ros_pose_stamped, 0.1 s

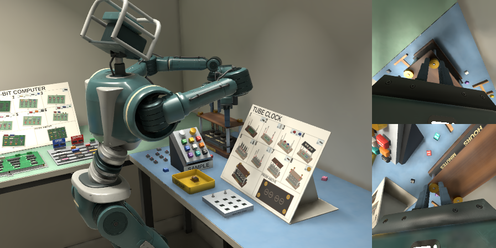R 477 15 952, 0 0 -100, 55 83 0, 24. L 548 223 953, 0 1 -100, 63 -78 -1, 23. Base. Camera -531 -1579 1512, 44 85 -28, 88 -47 -5
right_pose: {position: {x: 0.4765, y: 0.0147, z: 0.9522}, orientation: {x: -0.288, y: -0.958, z: -0.001, w: 0.000}}
right_gripper: {position: 0.0237}
left_pose: {position: {x: 0.5480, y: 0.2228, z: 0.9532}, orientation: {x: -0.943, y: -0.332, z: 0.000, w: 0.004}}
left_gripper: {position: 0.0233}
base: {forward: 0.0000, left: 0.0000, turn_left: 0.000}

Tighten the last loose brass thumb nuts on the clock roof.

right_pose: {position: {x: 0.4766, y: 0.0150, z: 0.9525}, orientation: {x: -0.515, y: -0.857, z: 0.001, w: 0.003}}
right_gripper: {position: 0.0144}
left_pose: {position: {x: 0.5482, y: 0.2229, z: 0.9525}, orientation: {x: -0.996, y: -0.090, z: 0.004, w: 0.004}}
left_gripper: {position: 0.0142}
base: {forward: 0.0002, left: 0.0001, turn_left: 0.000}
